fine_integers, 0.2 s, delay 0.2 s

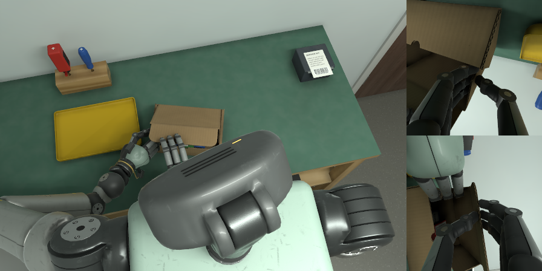R 423 94 993, 98 17 3, -2 -8 100, 0, tips 0 0 141, 23 16 145, 0 15 146, -23 15 146. L 495 152 928, 80 -54 -27, 49 84 -22, 0, tips 0 9 144, 23 -1 144, 0 -6 147, -23 -9 146. Base. Camera -19 50 2004, 41 -5 -91, -13 -99 0
42339,9390,99315,11600,12772,14126,0,0,9,14052,2303,1554,14509,0,1496,14611,-2303,1506,14599,49529,15212,92760,3430,18543,-5672,0,0,947,14418,2303,-76,14415,0,-642,14657,-2303,-932,14640,0,0,0

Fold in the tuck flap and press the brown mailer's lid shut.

42193,9570,99842,11940,12727,14302,0,0,959,13477,2303,979,14287,0,500,14278,-2303,421,14201,49475,15243,92790,3417,18560,-5686,0,0,-312,13821,2303,34,14357,0,344,14175,-2303,-92,14291,3,14,2
